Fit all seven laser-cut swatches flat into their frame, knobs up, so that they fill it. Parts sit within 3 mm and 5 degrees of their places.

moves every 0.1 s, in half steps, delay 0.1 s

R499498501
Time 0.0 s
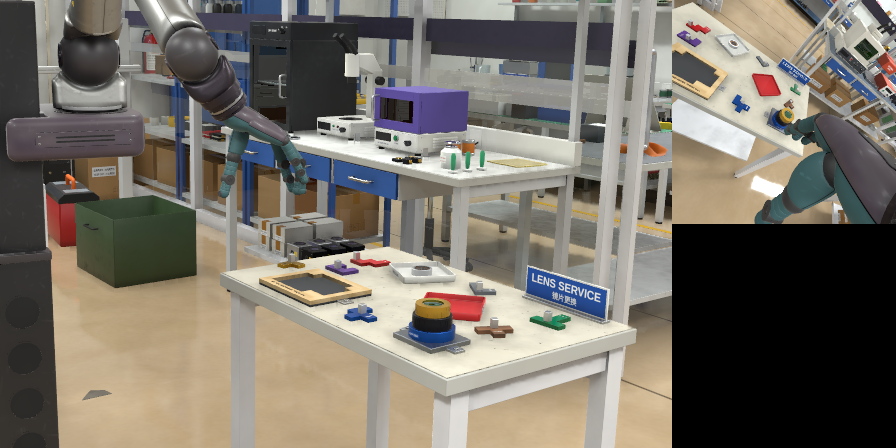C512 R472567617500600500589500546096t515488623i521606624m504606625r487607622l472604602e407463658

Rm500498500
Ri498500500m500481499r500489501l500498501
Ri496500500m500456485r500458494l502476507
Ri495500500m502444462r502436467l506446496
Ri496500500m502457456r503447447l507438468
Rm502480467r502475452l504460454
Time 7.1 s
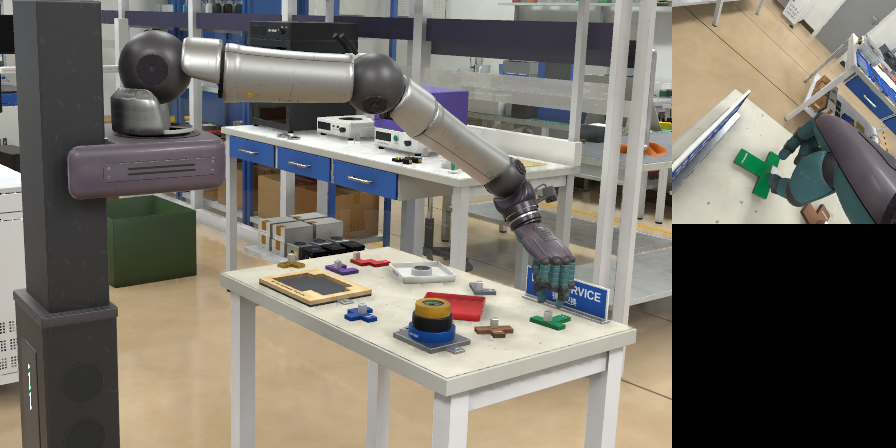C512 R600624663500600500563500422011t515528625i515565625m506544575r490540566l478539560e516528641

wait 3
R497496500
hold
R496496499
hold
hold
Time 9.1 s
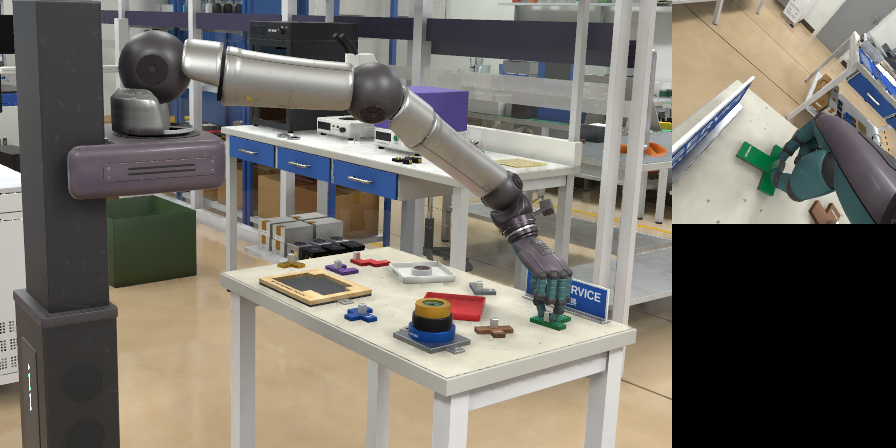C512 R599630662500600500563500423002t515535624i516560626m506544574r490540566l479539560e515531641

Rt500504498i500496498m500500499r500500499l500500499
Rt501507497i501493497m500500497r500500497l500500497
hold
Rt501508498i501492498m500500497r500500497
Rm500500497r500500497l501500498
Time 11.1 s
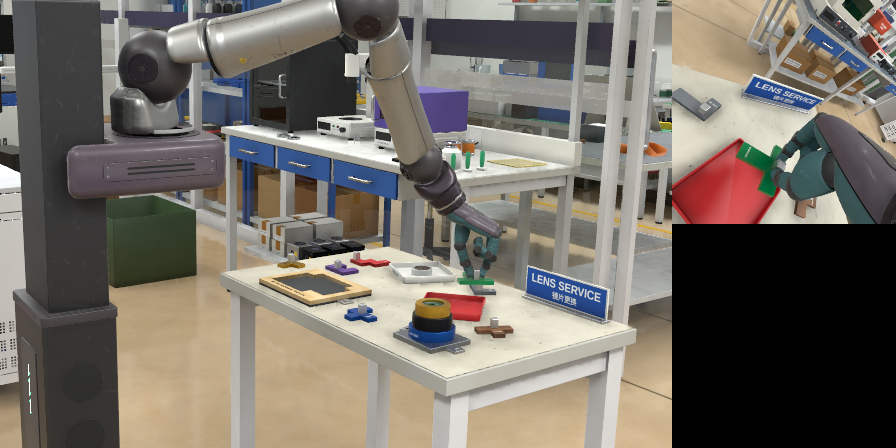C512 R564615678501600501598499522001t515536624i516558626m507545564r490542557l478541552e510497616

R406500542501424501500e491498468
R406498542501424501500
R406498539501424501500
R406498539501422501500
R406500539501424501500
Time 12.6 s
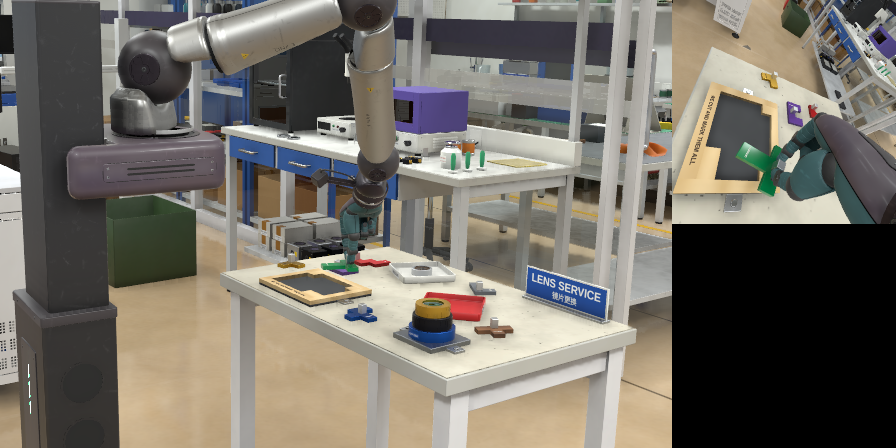C512 R506616704497600500468498595001t515536624i516558626m507545564r490542557l478541552e511495628

R443538524500452500500
R467538513500472500500
R485530505
R494518500
hold
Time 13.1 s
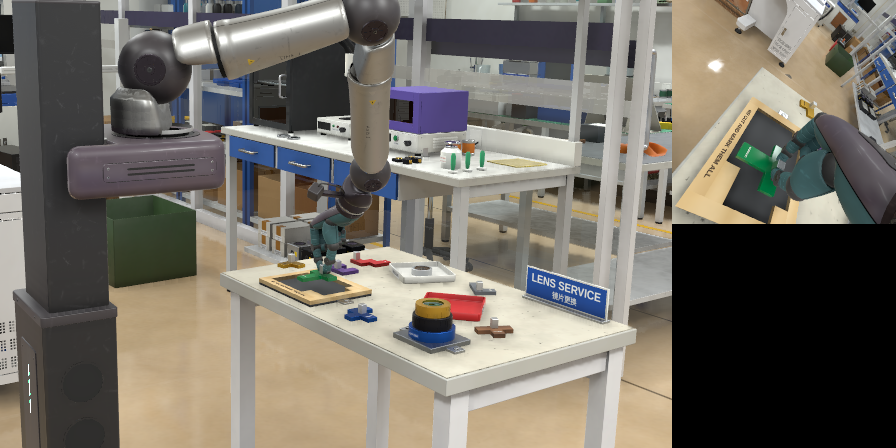C512 R497623708496600500444498583001t515536624i516558626m507545564r490542557l478541552e513501636

hold
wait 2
R497502497
R495506493500498500500
R495510493
R497512495
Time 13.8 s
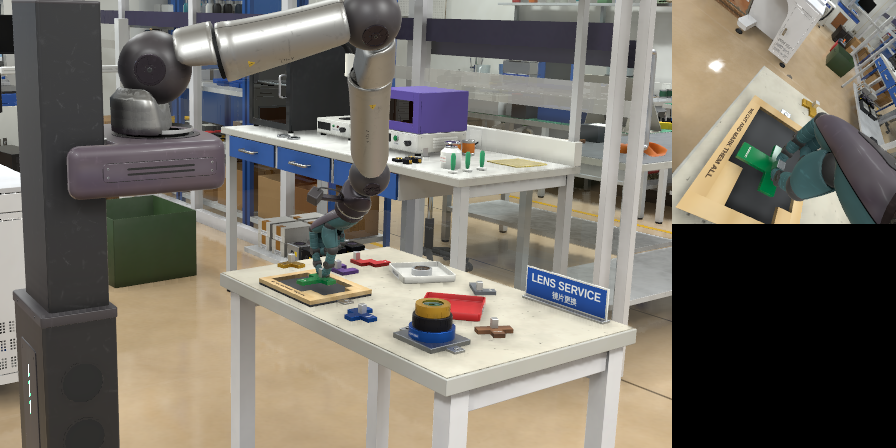C512 R496625708496600500444498583001t515536624i516558626m507545564r490542557l478541552e514502636

R499512499
R499512499
R499512499
R499510499
R499508499
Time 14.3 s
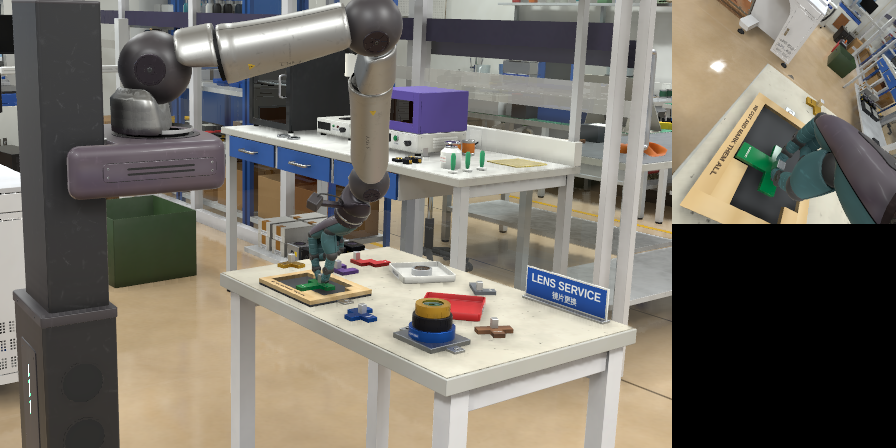C512 R496628707496600499443498582001t515536624i516558626m507545564r490542557l478541552e514505636

hold
R499502499
hold
hold
hold
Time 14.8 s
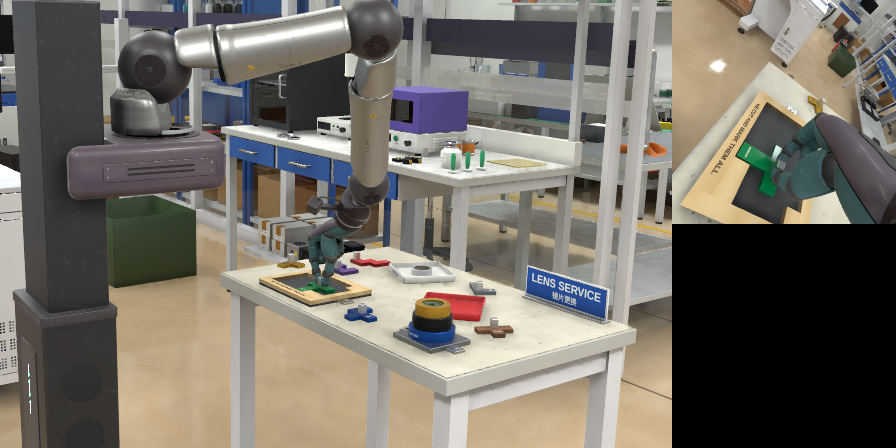C512 R496629707496600499443498582001t515535624i516558626m507545564r490542557l478541552e514506636

R499500499t500505499i501494498
Rt500502499i500498499
Rt500499500i500501500
Rt500497500i499503500
Rt500495500i499505500
R499500499t500492500i499508500m500499505r500499504l500498502
Rt500495500i499505500m500500504l500498505
Ri500503500m500499507
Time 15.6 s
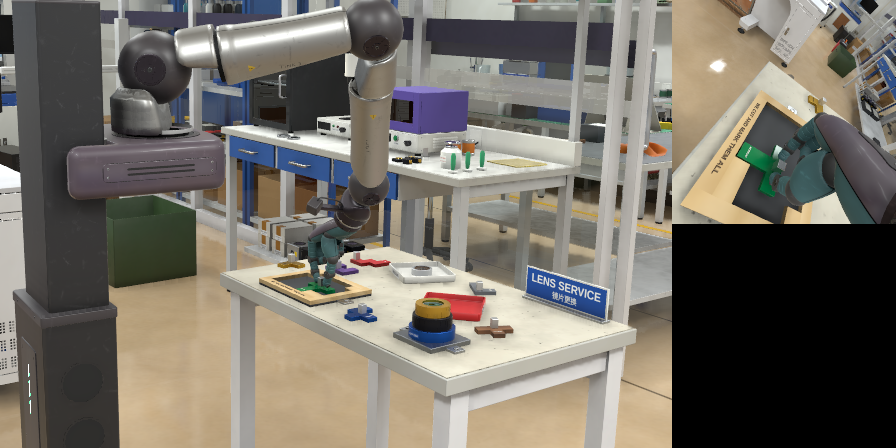C512 R496629707496600499443498582012t515528624i515566626m507544567r490541560l478539554e514506636

Rm500500504r500500502
R499496499m500500502r500500502l501500502
R500476497i500499500m499500502l501500502
R505454494500506500500m499500502r500500502
R527436479500526500500r500500502l500500502
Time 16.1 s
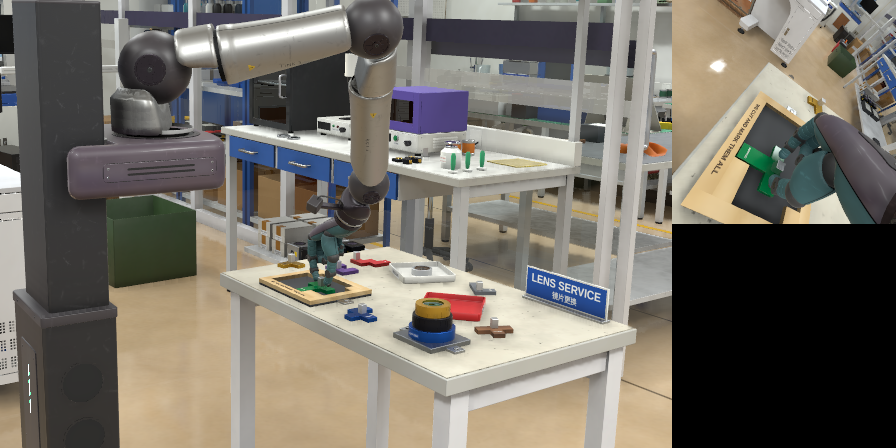C512 R496626707496600500444498583013t515528624i515566626m506544572r490541563l479539558e514503635

R554432457500550500500m500500502r500500502
R580448437500568500500r500500502
R596466425500576497500
R602484422500578497500m500500501r500499501
R605494419500580497500
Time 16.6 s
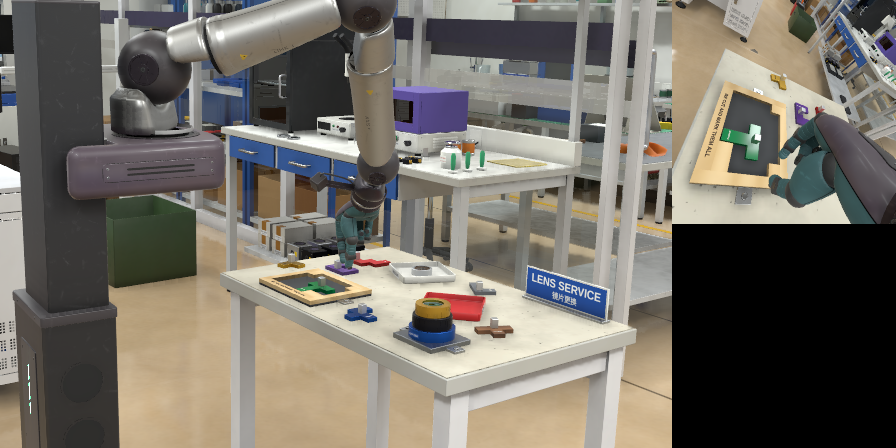C512 R512616696497600501485499599012t515528624i515566626m506544573r490541566l478539559e510494617

R605498419499580499500
R605500419499580499500
R605498422499580499500
R605498422499580499500
R605498422499580499500
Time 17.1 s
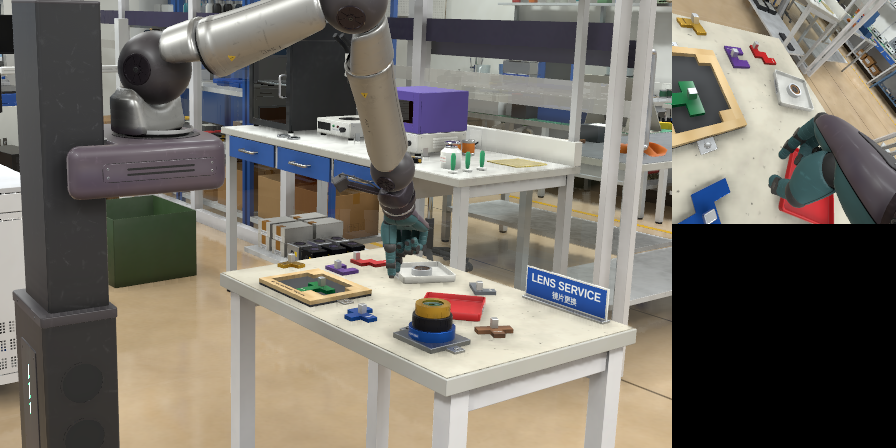C512 R535616679498600502543499590012t515528624i515566626m506544574r490540566l478539559e505495602

R606500420497580497500e490508469
R606500420497580497500e495508479
R603500421497580497500e500506494
R603502421499580499500e506504511
R603506423499578499500e513506525
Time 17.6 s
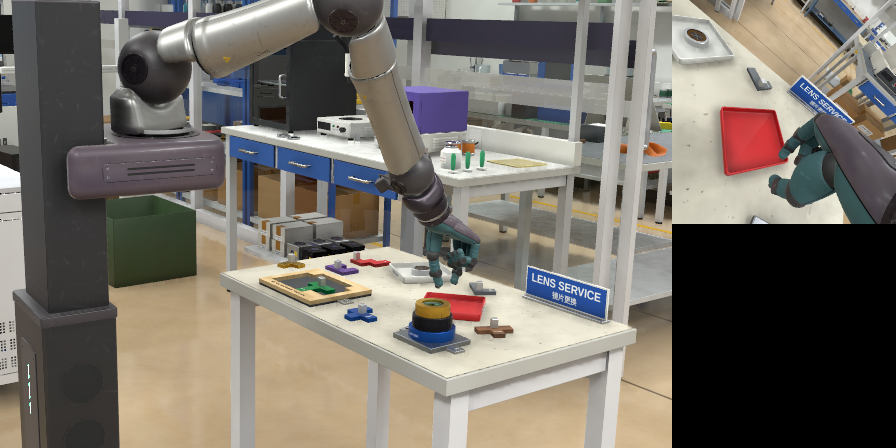C512 R557616662499600501586500552012t515528624i515566626m506544574r490540566l478539559e504496599

R594514431499568499500e516512527
R578522443497556500500e519524527
R550528462499536499500e517530517
R527530479499520499500e513532509
R511520491e507524501
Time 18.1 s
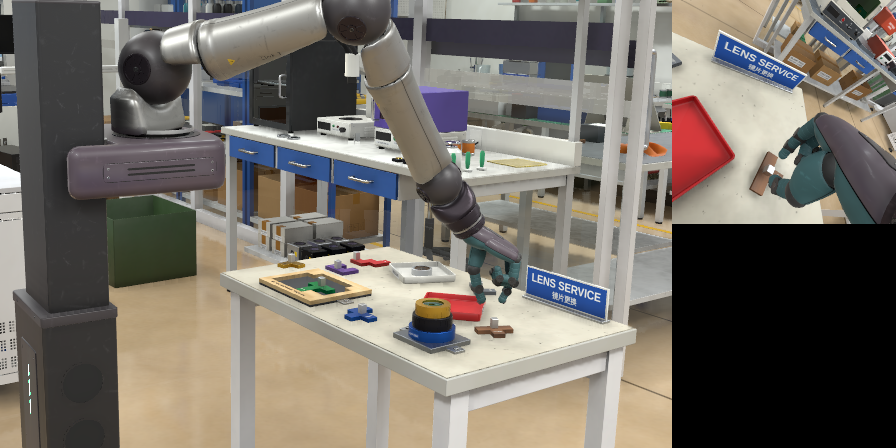C512 R573621651500600500599500517012t515528624i515566626m506544574r490540566l478539559e508500603

hold
hold
R497500500
hold
hold
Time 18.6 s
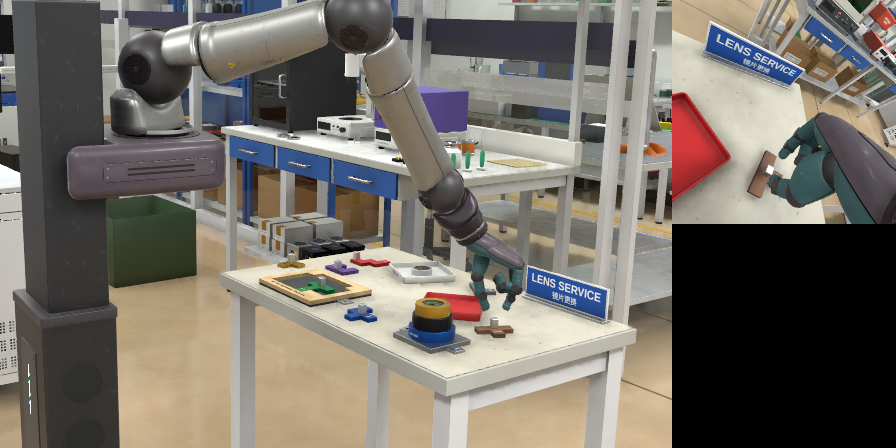C512 R573623651500600500599500516012t515528624i515566626m506544574r490540566l478539559e508502603

R499510501
R499522501t500501500i500498499
R499532501t501505499i501494498m500500499r500500499l501500499
R499534501t500504500i500494500m500500501r500500501l501500500
R499528501t500504500i500497500r500500501
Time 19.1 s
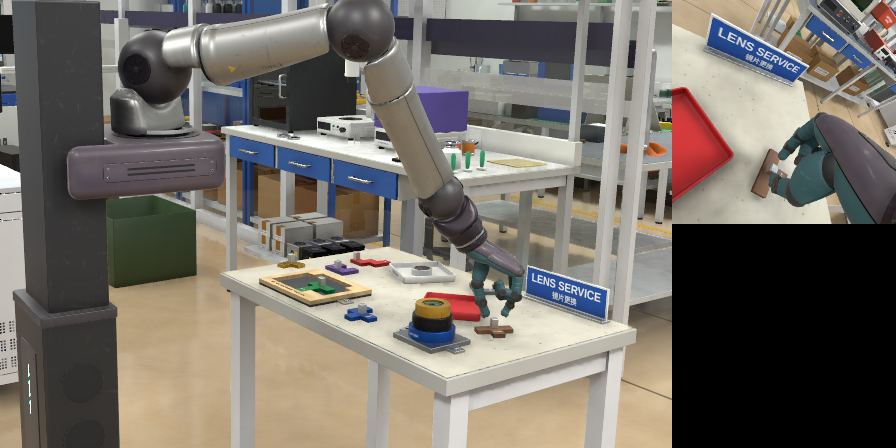C512 R573627651500600500599500516007t515531624i516561625m506544574r490540566l479539559e509506603

R497520500i500498501m500500501r500500501
R497510500t500503500i501496500
Rt500504500i500496500
Rt500504500i500495500
Rt500501499i500498499
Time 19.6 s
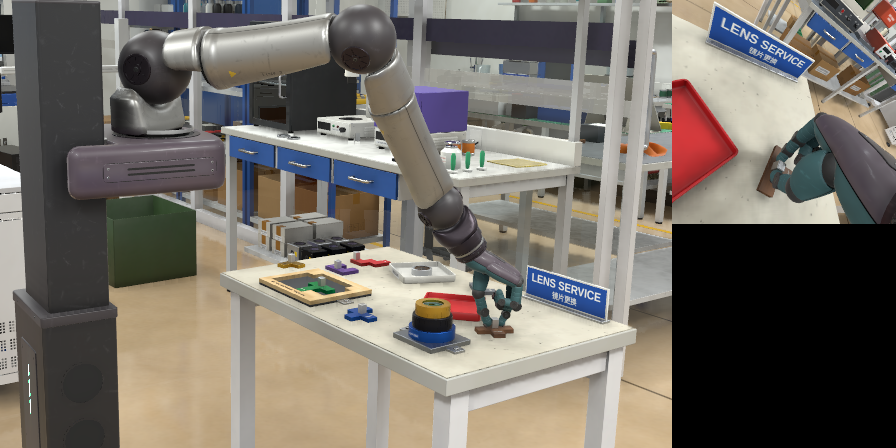C512 R573630651500600500599500516002t515534625i516558626m506544575r490540566l479539559e509509603

Rt500505498i501494498m500500498r500500498l500501499
Rt500506498i501493497m500500497r500500497l500500497
Rt501508498
Rm500500497r500500497l501500497
R497486500m500500497r500500497
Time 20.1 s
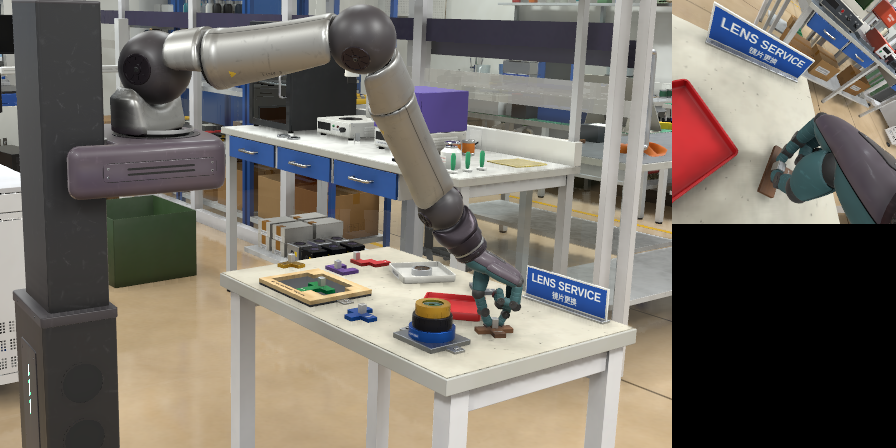C512 R573630651500600500599500516001t515534624i516557625m506544572r490540563l479539557e509509603

R497466500m500500497l501501498
R488442511500508500500t501506498m500500497r500500497l500500498e492448509
R465424530500522500500e489436515
R441426554500534500500m500500497r500501497l500501498e493442523
R416444573499542499500
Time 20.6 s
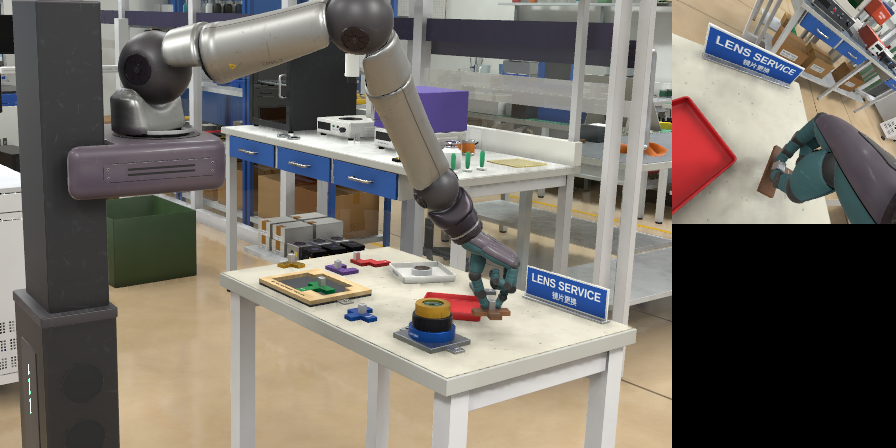C512 R569619655500600501600500506002t515534624i516557625m506544568r490540559l479540554e508500604

R403466585499544499500
R397484591499546499500m500500498r499501499l500501499
R396492592500546500500e524518581
R396498592499548501500e525528589
R395498591499548501500e522534595
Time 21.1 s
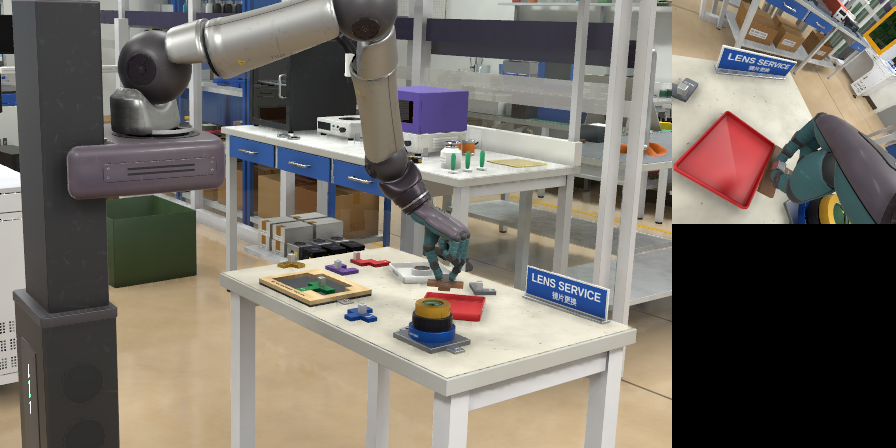C512 R549615673501600500596499473002t515534624i516557625m506544565r490541558l478541552e512499618

R393500592499546499500e519538608
R393500592499546499500e515542610
R396500592499546499500e509546610
R396500592499548501500
R396500592499546501500
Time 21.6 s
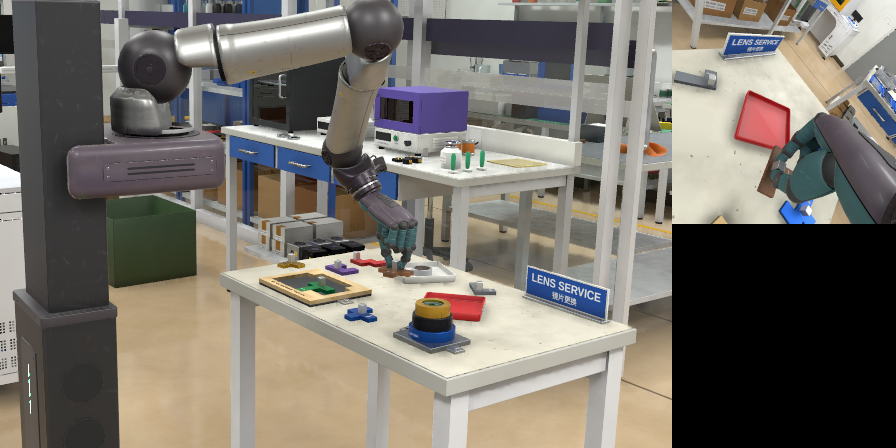C512 R527615693501600499581498442002t515534624i516557625m506544565r490541558l478541552e514508641

R397504591500546500500
R399508589499546499500e481560612
R409522577499540499500
R430538561499532501500
R454546537500520500500
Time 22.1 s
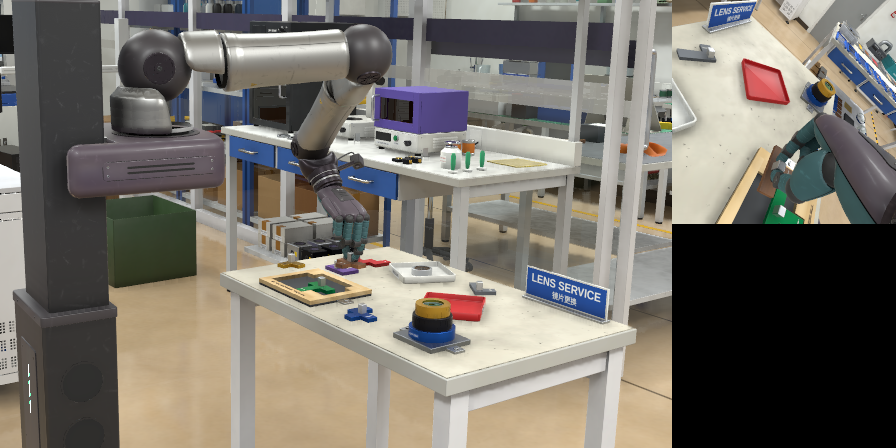C512 R508618711501600498560497420002t515534624i516557625m506544565r490541558l478541552e511519663

R476544518
R490532505
R499518499
R500508497501500501500
hold
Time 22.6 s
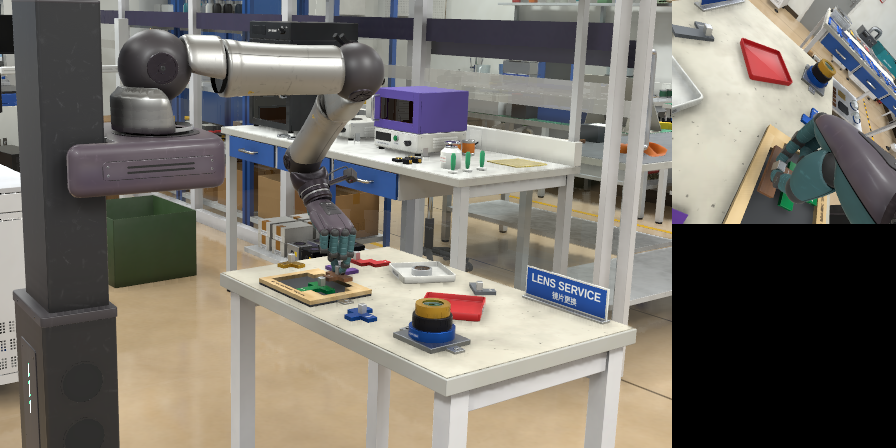C512 R505625713501600498556498417002t515534624i516557625m506544565r490541558l478541552e509525667

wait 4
R500498497
hold
R501498496
hold
R500498497
hold
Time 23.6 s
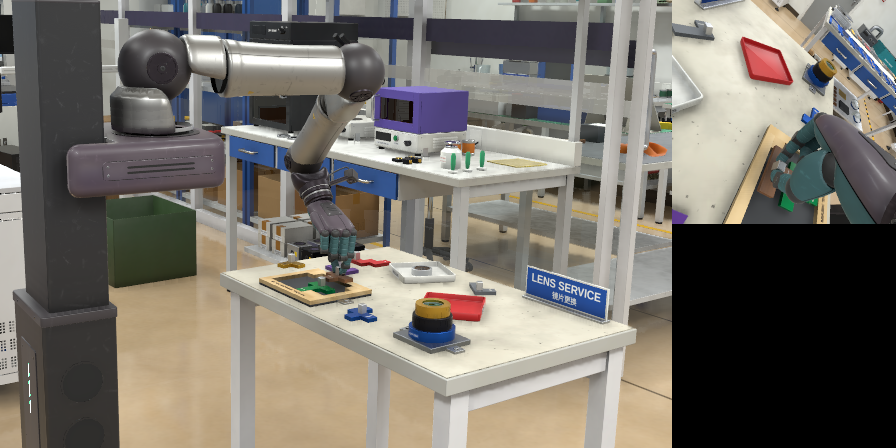C512 R505625713501600498556498417002t515534624i516557625m506544565r490541558l478541552e509525667

hold
R500500497
R500504497501500501500
R501510496503500503500
R500512497
R500514497
R500512497
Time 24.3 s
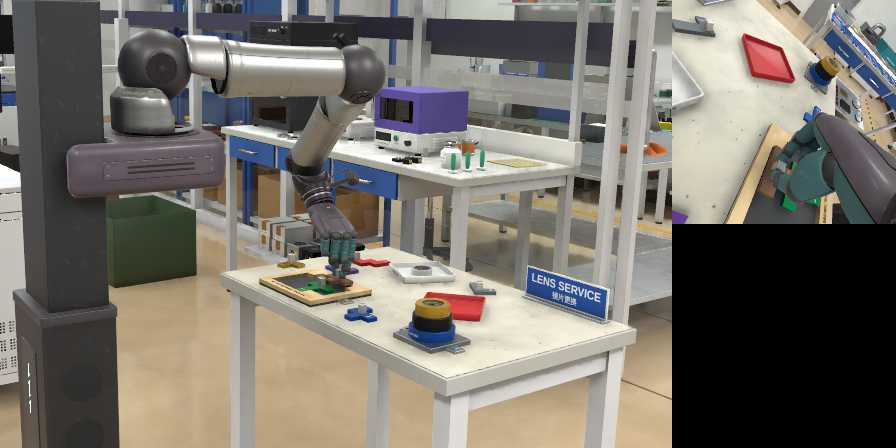C512 R505626713500600499556500417002t515534624i516557625m506544565r490541558l478541552e509525666

R500512497
R500508497
R500506497
hold
hold
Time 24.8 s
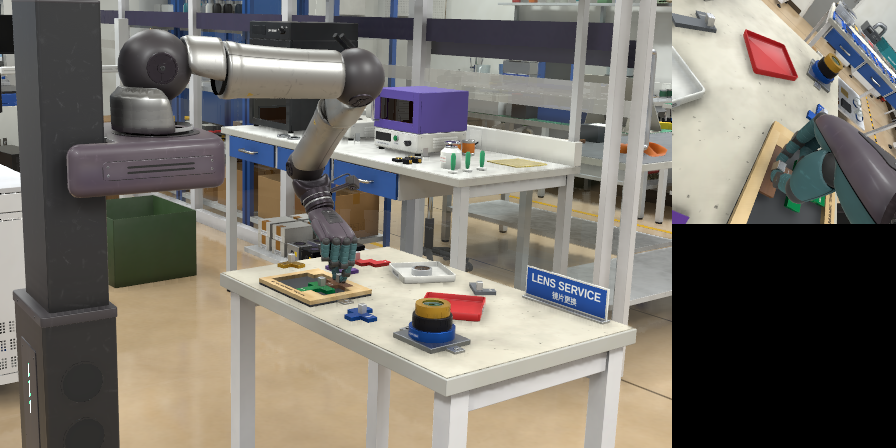C512 R505629713500600499556500417002t515534624i516557625m506544565r490541558l478541552e509527666

hold
Rt500505499i501495499r500501499
R500500497t500502500i500498500r500501500
Rt500499500i500501500r500499500
Rt500497500i499503500r500499500
Rt500495500i499505500
Rt500494500i499508500m500500502r500500503l500498502
Rt500497500r500499504l501498503
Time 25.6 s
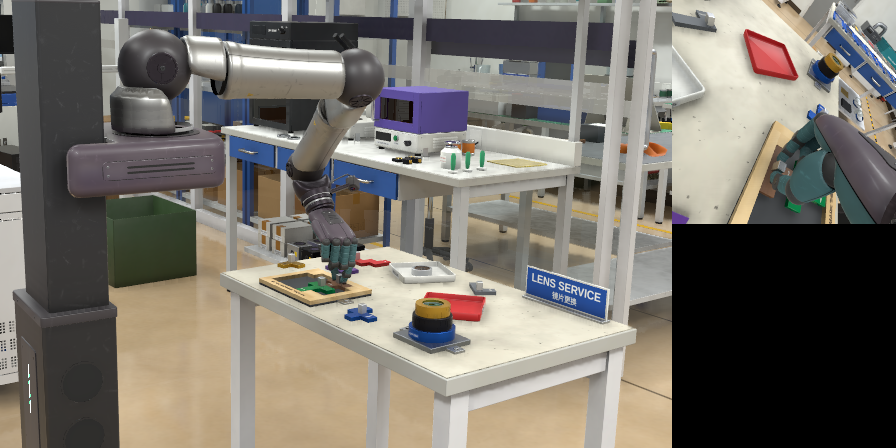C512 R505629713500600499556500417006t515531624i516559625m506544565r490541558l478541552e509527666

Ri499507500m500499507l501497504
R499488499i500503500l500499505
R499468499i500501500m500501504r500500502
R513448498501492499500i500499500m500500502r500500502
R538434496500480500500i500498500m500500502r500500502
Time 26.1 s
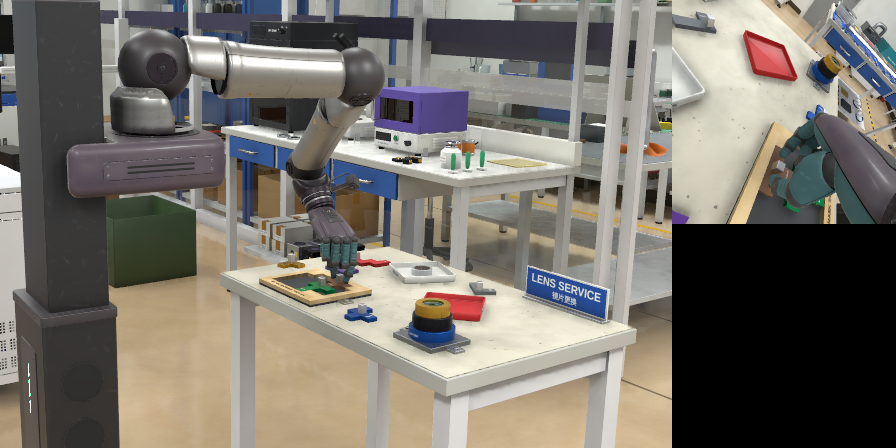C512 R505626713500600499556500417013t515528624i515567625m507544571r490540562l478539558e510524666

R568438493500468500500m500500502r500500502l501500501e513446461
R590452495500460500500m500500502r500500502e513450455
R603472493500458500500r500500502e513464453
R610484494501456499500e512472454
R613492494501454499500
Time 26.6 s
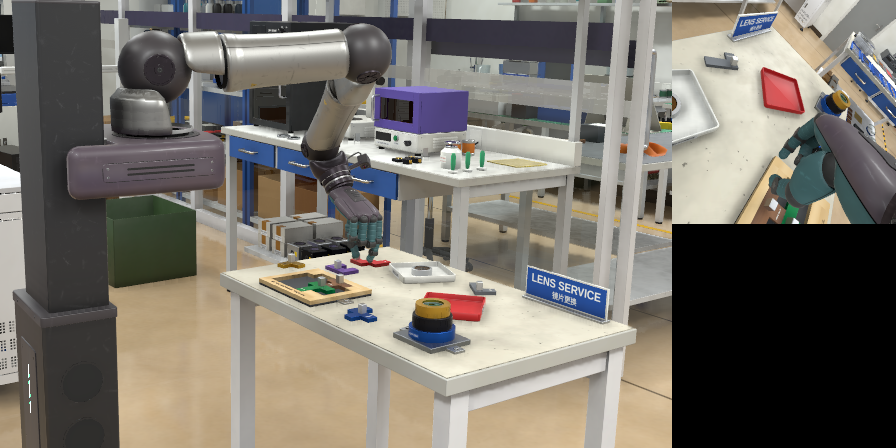C512 R521616713500600499574500433012t515528624i515566625m507543574r490540565l479539559e512515657

R613496494501454499500
R613496494500454500500
R611498492500454500500
R613498494501454499500
R611498492501456499500
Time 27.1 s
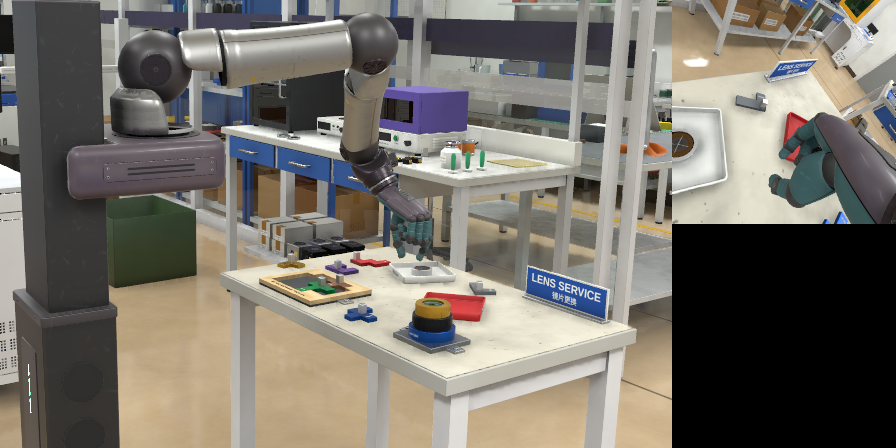C512 R545616712499600499592500461012t515528624i515566625m507543574r490540566l479539559e514511648

R613500494501456499500e508514461
R613504494501456499500e506518463
R604512494501458499500e507530471
R593520495501464499500
R568528496501474499500
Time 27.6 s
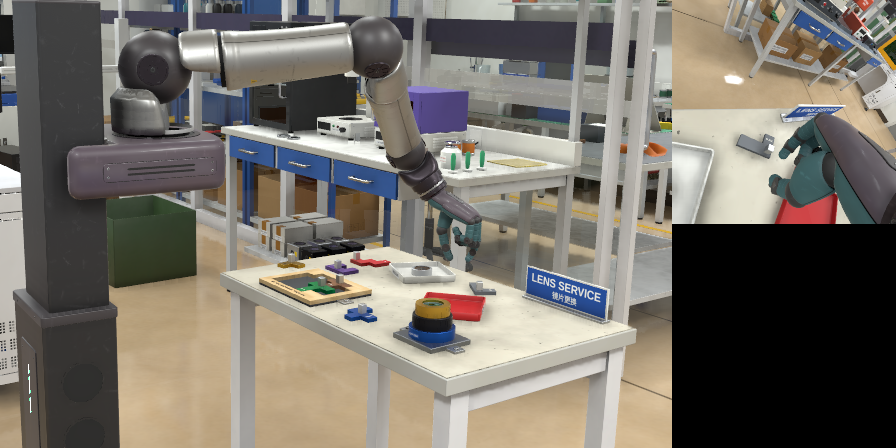C512 R568617711500600499600500492012t515528624i515566625m507543574r490540566l479539559e515515642

R541530496
R517526499503494500500
hold
R500506500
R499500499500500500500
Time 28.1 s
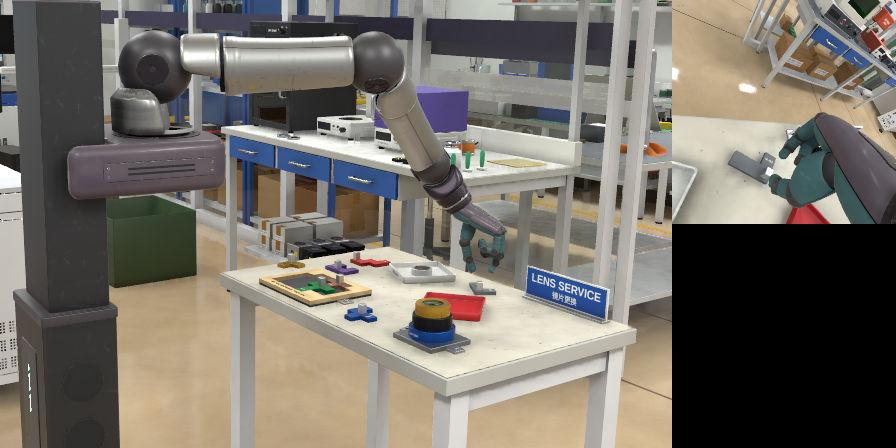C512 R576622710500600500600500501012t515528624i515566625m507543574r490540566l479539559e516519642

hold
hold
R497510497500498500500
R496522496500496500500i500499500
R496532496t501504499i501495499m500500499r500500499l500501499
R496534496t500504500i500495500m499500500r500500501l500501500
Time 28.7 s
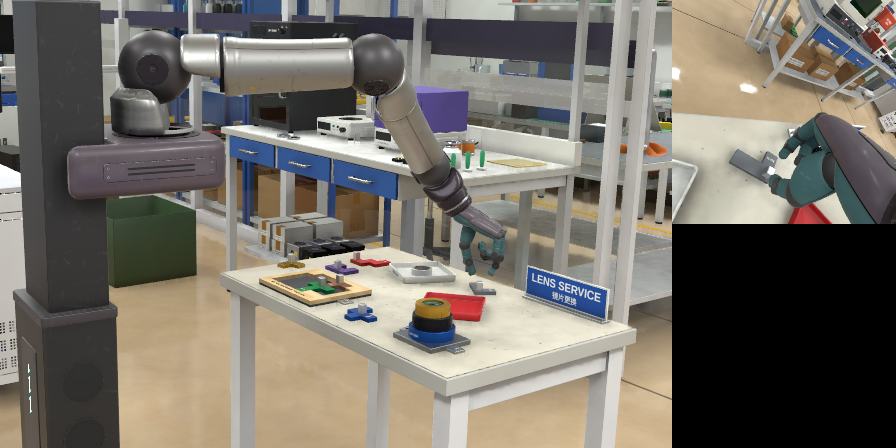C512 R576625710500600500600500503011t515528624i515565625m507543574r490540566l479539559e516521642

R496530499
R497522497i500497501r500500501l500500501
R499510499t500503500i501495500
Ri501495500
Rt500504501i501494500
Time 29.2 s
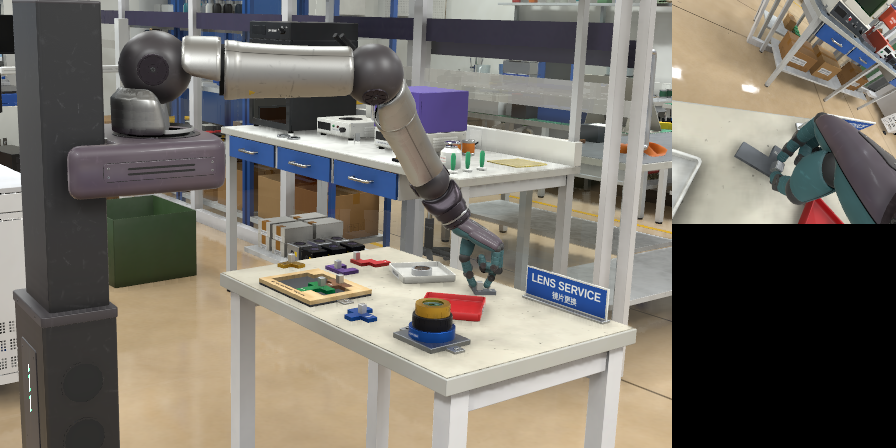C512 R575630710500600500600500503004t515532624i516560626m506543574r490540566l478539560e515524643

Rt500501500i500498499
Rt500505498i500494497m500500499r500501498l501500499
Rt501508497i501491496m501500497r500500497l501500497
Ri501492497
Rt501509498i501492498m500500497r500500497
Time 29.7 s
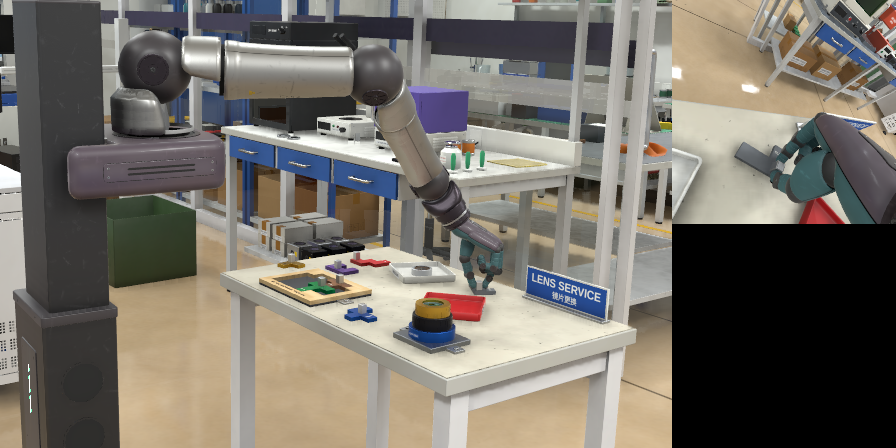C512 R575630710500600500600500503001t515533624i516556625m506543572r490540564l479539558e515524643

R499486499m500500497r500500497l501500498
R499466499m500500497l501500498
R484444497501496499500m500500497r500500497l500500498
R459424495501490499500m500500497r500500497l500500498
R425426494503482500500e499428453
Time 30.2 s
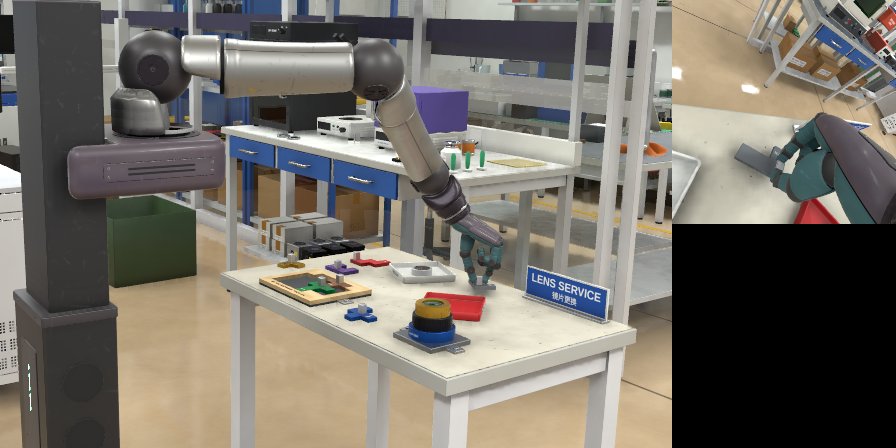C512 R574624710500600500600500504001t515534624i516556626m506544568r490540560l479539555e516518640

R393442493503478500500m500500497r500501497l500501498e496434451
R373466492501476501500e495450455
R365484492501476501500e495466461
R363492491501476501500m500501498r500501499l500501498
R363498491503476503500
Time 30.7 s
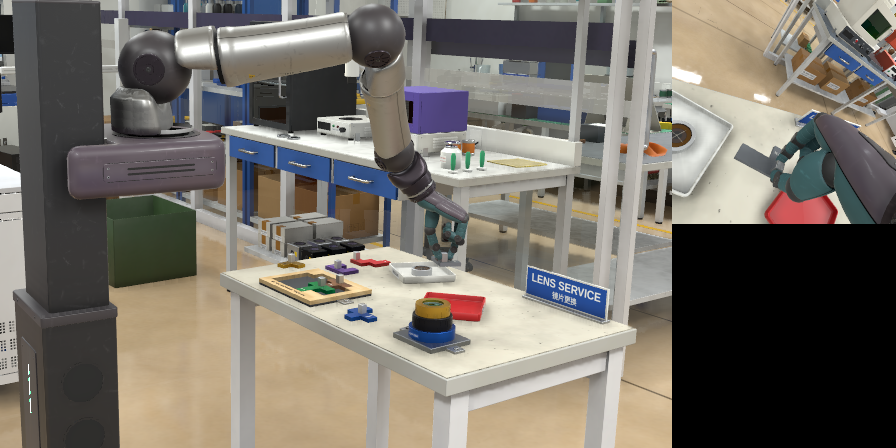C512 R551615709500600502598499520001t515534624i516556626m507544565r490541557l479540552e515507631

R362500489503476503500e497492476
R362500492503476503500r499501499e499500480
R362500492504476501500e499506489
R362500492504476501500e501512493
R362500489501476501500e503514500
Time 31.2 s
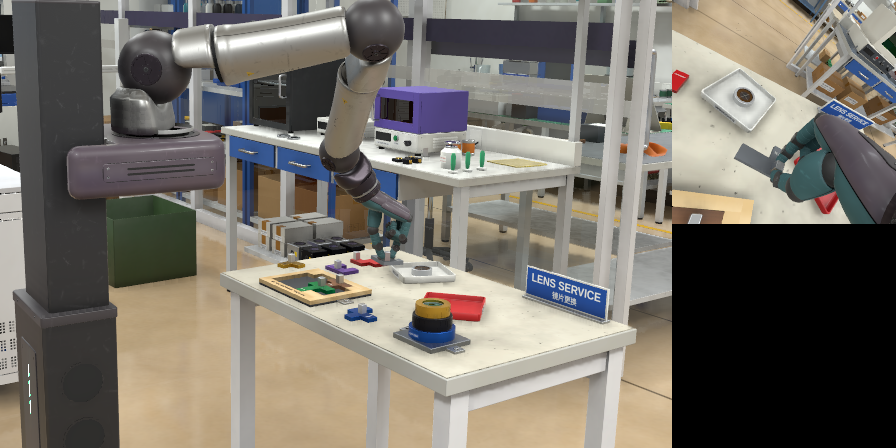C512 R523615707499600504593499537002t515534624i516556626m507545563r490542556l478541551e514506627

R363500491501478501500e505522507
R365504492501478501500e507528517
R368510492503478503500e506540524
R383520492503480503500e506546529
R408534492501484501500e506558529
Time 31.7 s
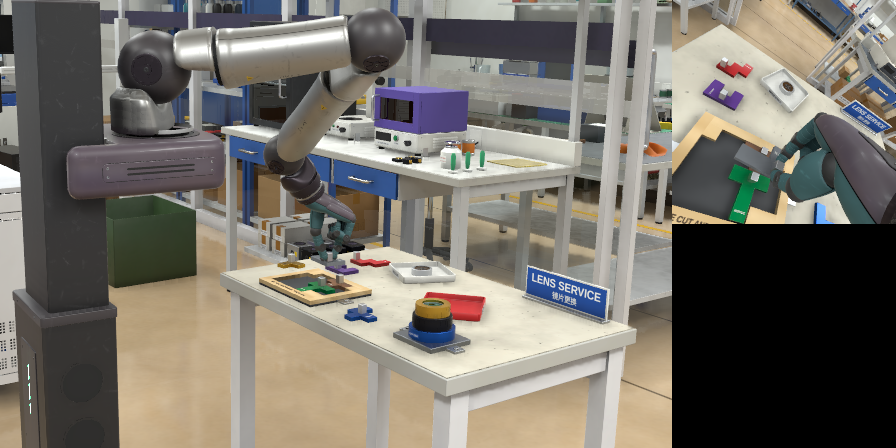C512 R494616706498600505586499551002t515534624i516556626m507545563r490542556l478541551e515513630

R437542495501488501500
R467542498
R489532498
R497518497
hold
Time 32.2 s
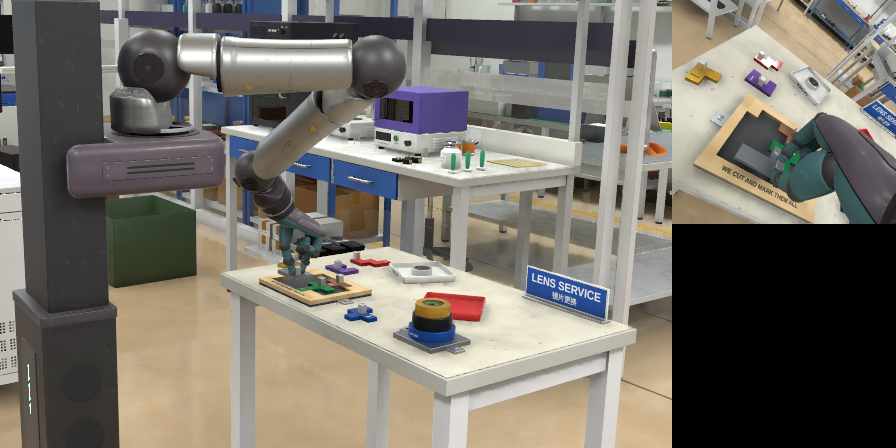C512 R484624705497600506582499557002t515534624i516556626m507545563r490542556l478541551e516522634

hold
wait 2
R500502500
R500508500501502499500
R500512500
R499514499
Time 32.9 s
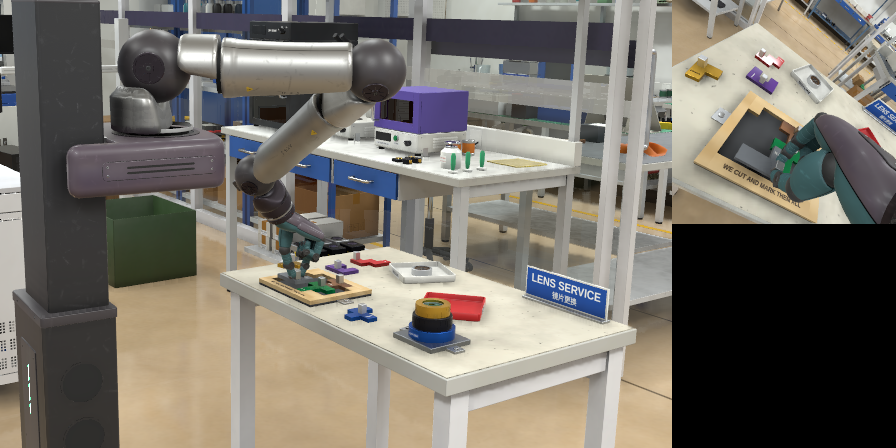C512 R484625705497600506582499557002t515534624i516556626m507545563r490542556l478541551e516523634

R499512499
R498512496
R498510496
R498508496500498500500
R500504497
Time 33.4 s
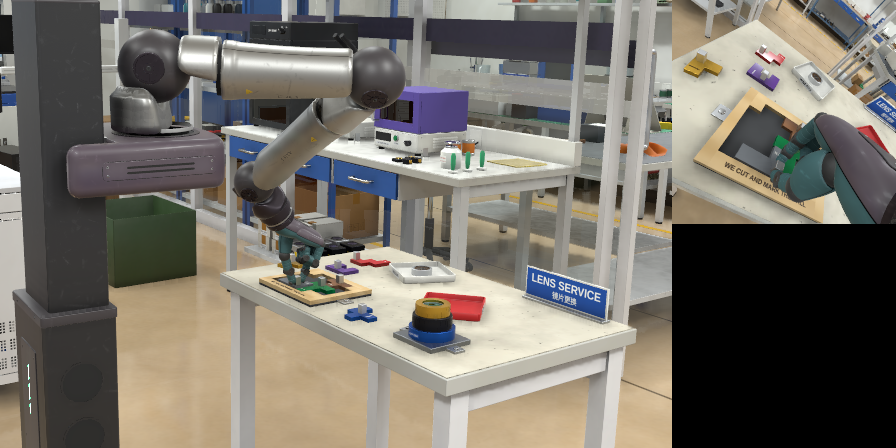C512 R484628705497600506583499556002t515534624i516556626m507545563r490542556l478541551e516525635

R500502497
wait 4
R499500499t500506498i501494498r500501500
R499502499t500502499i500498499
Rt500499500i500501500r500499500
Rt500497500i499503500r500499500
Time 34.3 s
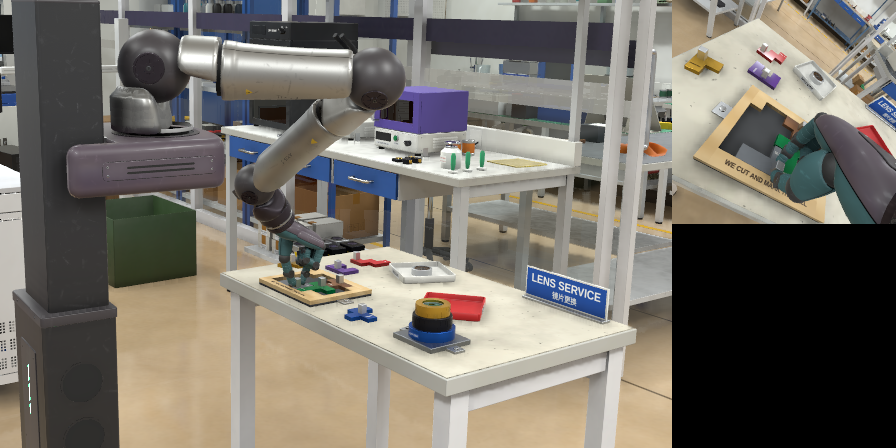C512 R484629705497600506582499557003t515533624i516557626m507545563r490542556l478541551e516525634

Rt500495500i499505500
Rt500492500i499510500m500500502r500500503l500500503
Rt500496500i499507500m500499507r500499504l500499503
Rt500499500m500500506r500499507l501498506
R499486499m500500503l500499504
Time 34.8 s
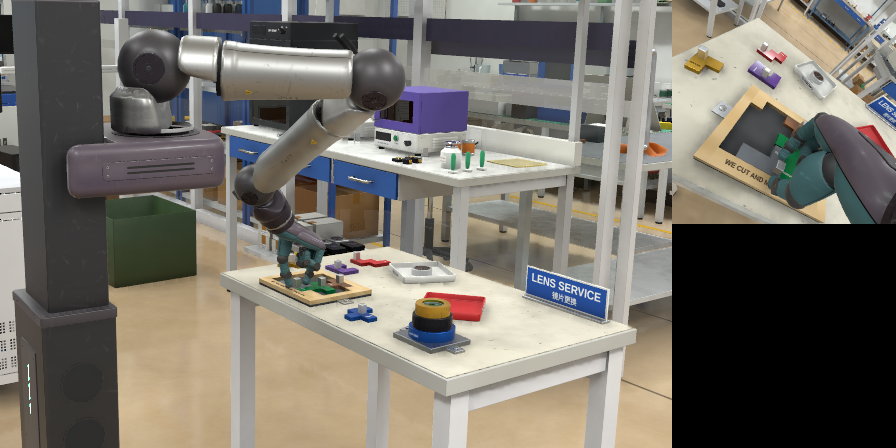C512 R484629705497600506582499557014t515527624i515566626m507544569r490541560l478540554e516526634

R499466499501498499500m500500502r500500504l500500503e502476489
R508446491501484499500m500500502r500500502l500500502e498442469
R520438478499462499500r500500502e493400445
R535444461499442499500m500500502r500500502
R544458448497430497500m499500502l501500501
